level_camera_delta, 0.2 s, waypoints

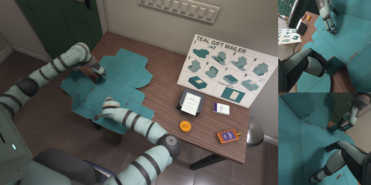R -139 870 396, 1 100 -1, -24 1 97, 81, tips 13 -11 103, 18 89 104, 4 90 106. L -212 820 579, -16 95 26, -92 -24 30, 0, tips 13 -36 102, 17 -46 104, 3 -48 104. Base. Camera 1686, 2 87 49, 100 -2 0

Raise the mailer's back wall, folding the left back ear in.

R501511498495500499491t500500500i500501499m501490503 L495498491517499491500t503485493i500511495m500505498 B500500500
